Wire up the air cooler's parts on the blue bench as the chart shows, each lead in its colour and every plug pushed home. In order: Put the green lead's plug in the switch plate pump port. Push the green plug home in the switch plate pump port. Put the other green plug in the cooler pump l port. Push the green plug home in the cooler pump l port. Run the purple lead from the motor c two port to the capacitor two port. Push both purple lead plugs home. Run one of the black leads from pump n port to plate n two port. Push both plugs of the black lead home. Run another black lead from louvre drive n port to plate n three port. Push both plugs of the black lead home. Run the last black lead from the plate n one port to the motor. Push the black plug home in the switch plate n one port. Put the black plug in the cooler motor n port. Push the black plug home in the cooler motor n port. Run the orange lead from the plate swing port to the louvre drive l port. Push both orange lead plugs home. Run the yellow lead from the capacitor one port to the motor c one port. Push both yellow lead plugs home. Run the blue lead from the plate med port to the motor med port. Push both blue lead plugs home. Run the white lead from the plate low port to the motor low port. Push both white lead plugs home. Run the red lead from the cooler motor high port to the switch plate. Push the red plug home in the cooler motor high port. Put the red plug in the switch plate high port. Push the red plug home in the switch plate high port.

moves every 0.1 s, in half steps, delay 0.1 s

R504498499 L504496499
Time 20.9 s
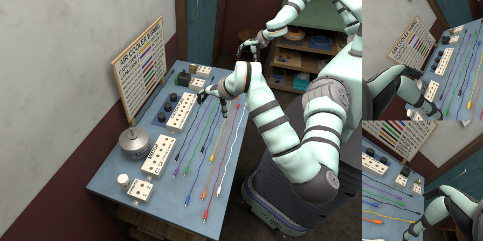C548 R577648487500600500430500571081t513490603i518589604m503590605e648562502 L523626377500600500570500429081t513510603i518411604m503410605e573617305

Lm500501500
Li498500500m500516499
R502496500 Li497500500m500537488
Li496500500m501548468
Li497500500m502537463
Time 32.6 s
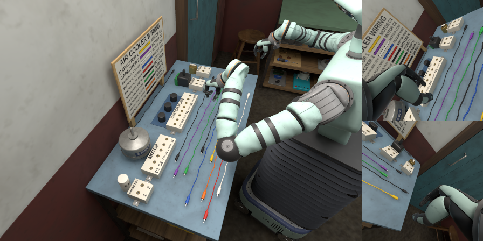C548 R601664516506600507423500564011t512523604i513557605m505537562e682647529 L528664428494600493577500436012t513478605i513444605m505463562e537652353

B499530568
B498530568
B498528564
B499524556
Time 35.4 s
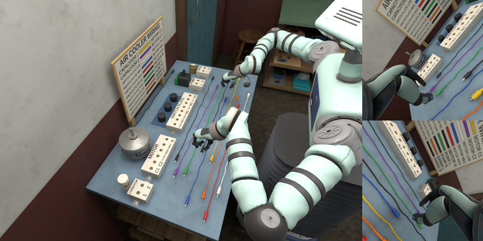C548 R556684473512595529407500536011t512523604i513557605m505537562e615638514 L515668367497600492593500464012t513478605i513444605m505463562e545630288

R504528497513500495500
R504512497
hold
hold
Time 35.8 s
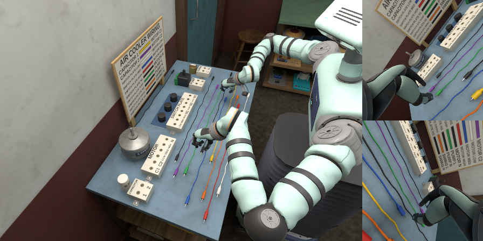C548 R557688472513593535407500536011t512523604i513557605m505537562e613641512 L515668367497600492593500464012t513478605i513444605m505463562e545630288

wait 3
R500496500
hold
R502498498
hold
hold
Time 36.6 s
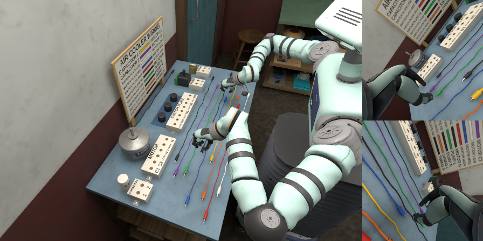C548 R556688472513593535407500536011t512523604i513557605m505537562e613641512 L515668367497600492593500464012t513478605i513444605m505463562e545630288

R502502500506500497500
R502508500513500493500
R500516498521502492500
R499524496526502489500
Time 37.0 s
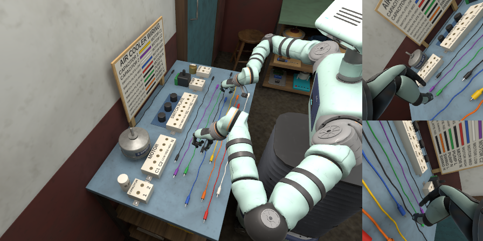C548 R557690473516591539407500536011t512523604i513557605m505537562e611642510 L515668367497600492593500464012t513478605i513444605m505463562e545630288

R499532496530502488500
R501536496530500488500e452510462
R501538496526500489500e452498464
R501536496521500492500e457496468
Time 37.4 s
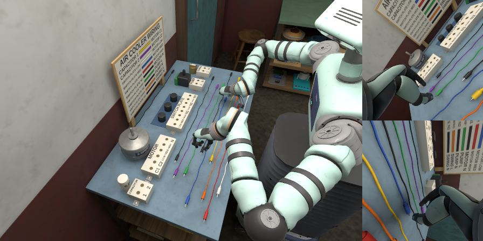C548 R556698472524577559407501537011t512523604i513557605m505537562e599645502 L515668367497600492593500464012t513478605i513444605m505463562e545630288

R504528497511500496500e473500477
R504520499504500499500e488502488
R502512500500500500500e493500493
R502508500e493498495
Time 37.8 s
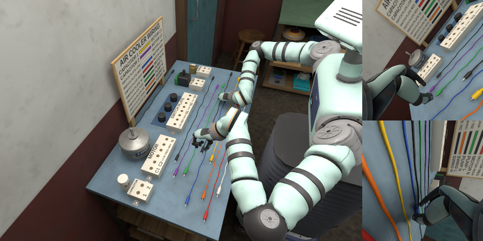C548 R556704473526571566407500538011t512523604i513556605m505537562e594644498 L515668367497600492593500464012t513478605i513444605m505463562e545630288

hold
R504504499
Rt501499500
hold
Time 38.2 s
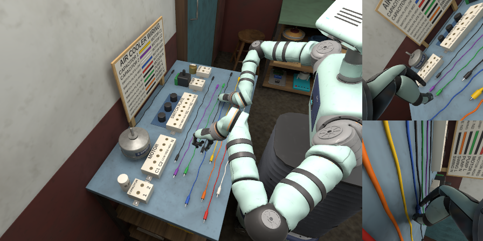C548 R556704472526570566407499538011t512523604i512556605m505537562e594643498 L515668367497600492593500464012t513478605i513444605m505463562e545630288

hold
Rt501503500i500499501
Rt501505500i501497500
Ri501496500e495494497
Rt501504500i501495500
Rt501504500
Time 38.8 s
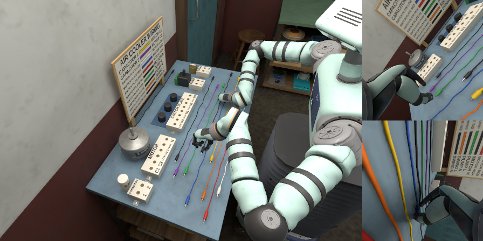C548 R556704472526570566407499538007t512526604i512555605m505537562e593642497 L515668367497600492593500464012t513478605i513444605m505463562e545630288

Rt501504500i501495500
Rt500504500i501493500
Rt500504500i501492499
Rt500504500i501491499
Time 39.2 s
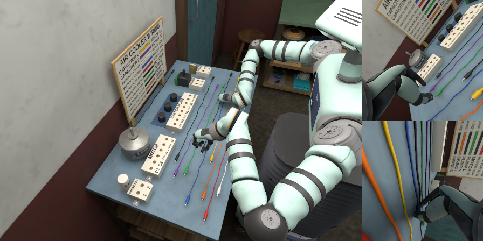C548 R556704472526570566407499538004t513529604i512554606m505537562e593642497 L515668367497600492593500464012t513478605i513444605m505463562e545630288

Rt500504500i501495499
Rt500503499i501491498
Rt501508497i502485496m500500498
Rt501513495i503480494m500500497
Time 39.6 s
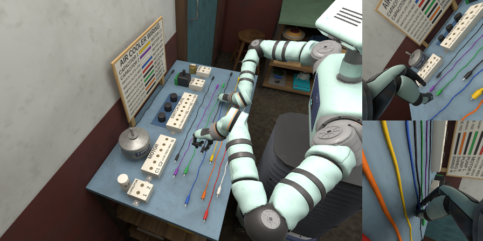C548 R556704472526570566407499538001t512532605i512553607m505537562e593642497 L515668367497600492593500464012t513478605i513444605m505463562e545630288

Rt502513495i504480493
Rm500500497
Rm500500497
Re498496498
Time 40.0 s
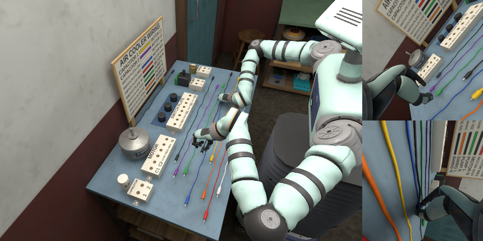C548 R555704472526570566407499538000t513534604i513552607m505537559e593641497 L515668367497600492593500464012t513478605i513444605m505463562e545630288

Rm500500497
hold
hold
Rm500500498
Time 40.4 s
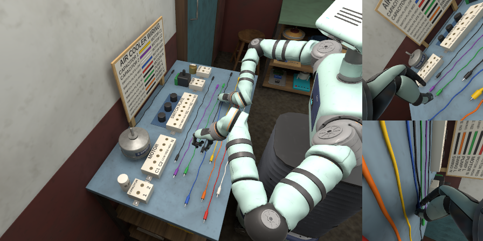C548 R556704473526570566407499538000t513534604i514552607m506537555e592640497 L515668367497600492593500464012t513478605i513444605m505463562e545630288

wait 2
Rm500501498
R508506498
R508498500
R509490506
R514484520
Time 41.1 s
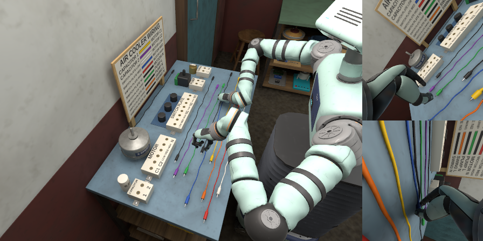C548 R556703473526571566407499538000t513534604i515552607m506538553e592639498 L515668367497600492593500464012t513478605i513444605m505463562e545630288

R521482537
R527488556
R532496571
R533500577
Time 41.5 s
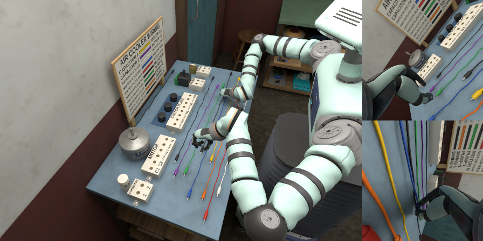C548 R560701483527571565407500538000t512532604i516551607m506538553e603636507 L515668367497600492593500464012t513478605i513444605m505463562e545630288

R533500577
R533500577
R534502579
R534502579
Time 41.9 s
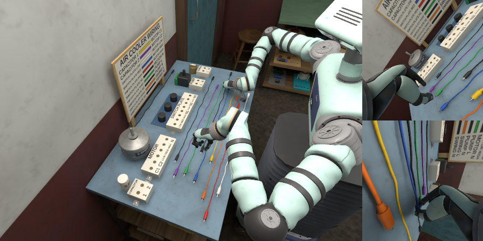C548 R566701498527571565407500538000t512532604i516550607m506538553e614632514 L515668367497600492593500464012t513478605i513444605m505463562e545630288

R531502575
R526502562
R521504545
R510504522
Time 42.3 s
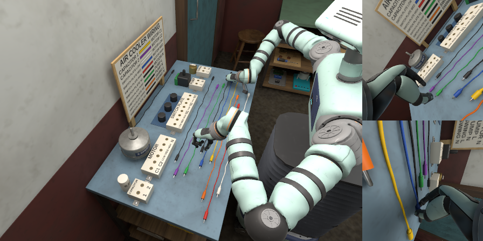C548 R572702514527571565407500538000t512532604i516550607m506538553e627627519 L515668367497600492593500464012t513478605i513444605m505463562e545630288

R503504504
hold
hold
hold
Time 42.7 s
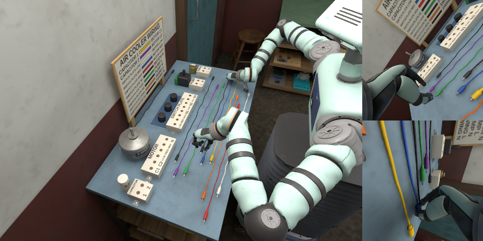C548 R573703517527571565407500538000t512532604i516550606m506538553e629627520 L515668367497600492593500464012t513478605i513444605m505463562e545630288

Rt501507498i500492497 L494500499494500503500
Rt500501500i500501500 L481506498489500504500
Rt500499500 L466516494481502508500
R502496498t500499500i500502500 L456528492474502511500
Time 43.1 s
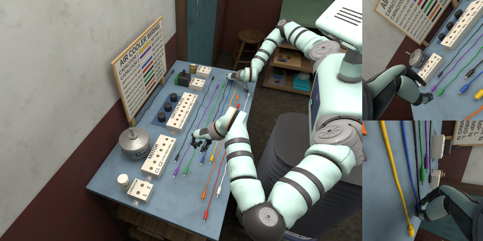C548 R573703517527571565407500538001t512531605i516550606m506538553e629627520 L513669367495599488593500464012t513478605i513444605m505463562e544631289

R500486500t500499499i500503500 L454542495474502511500
R500472500t500498500i500503500 L460554495478502510500
R499448496498500500500t501493500i499506500m500499504 L475558495485502507500
R497426493496500501500t501493500i498504499m500498506 L487556494493500505500
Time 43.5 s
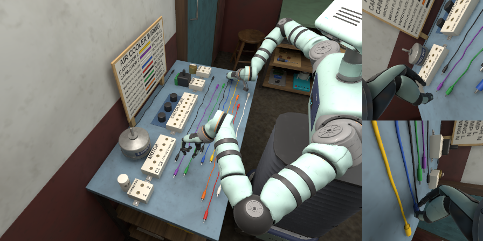C548 R573701517527571565407500538004t511529604i516553606m506538553e630625520 L503679365488595470593499462012t513478605i513444605m505463562e541637295

R494408491494502503500m500499507 L495542497497500505500
R492400491491502504500i498500499m500500505 L500524498
R486406489489500504500m500500504 L502510500
R478422482485500507500e507460497
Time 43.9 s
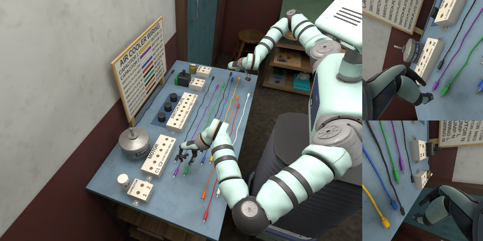C548 R572682516525575561407500538011t512523604i514557605m506536559e636615520 L500688364486593466593500462012t513478605i513444605m505463562e542643296

R468456474480502510500e491476498
R459492467474502511500 L502498498498500500500
R457522466474500511500
R464540470476500511500 L500496500
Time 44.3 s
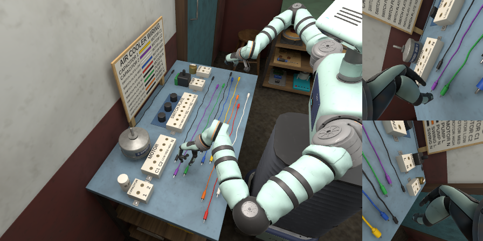C548 R565673509521585549408500538011t512522604i513557605m506536562e635609520 L501689364486593465592500462012t513478605i513444605m505463562e542643297

R475552478481500508500
R485556485489500506500
R492544491493500505500
R497528494
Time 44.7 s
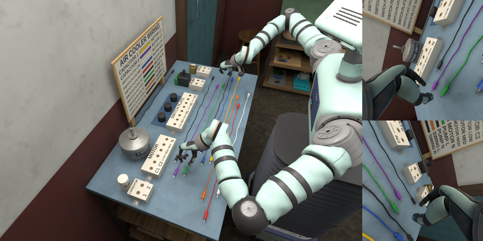C548 R558684504516592536408501539011t512522604i513557605m506536562e630615520 L500689364486593465592500462012t513478605i513444605m505463562e541643297

R499512496
R502502498498500500500
hold
hold
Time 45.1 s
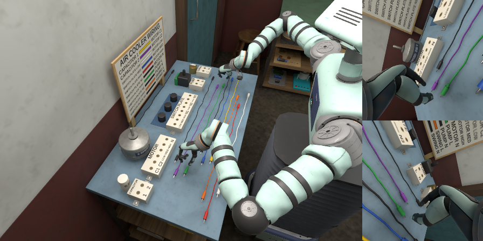C548 R557689503515593534408500539011t512522604i513557605m506536562e629618520 L500689364486593465592500462012t513478605i513444605m505463562e542643297

hold
Re507520503
Re513544504
Re517556503
